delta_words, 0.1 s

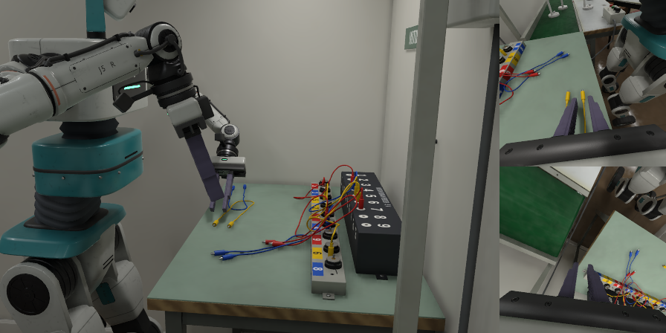R -60 222 778, 33 94 8, -22 0 97, 22. L -90 427 1318, -11 71 -70, -99 0 15, 26. Base. Camera 1251, 0 22 97, 100 -1 0

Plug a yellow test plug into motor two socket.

R right 0 L left 3 down 12 near 20 cw 1 B500500500
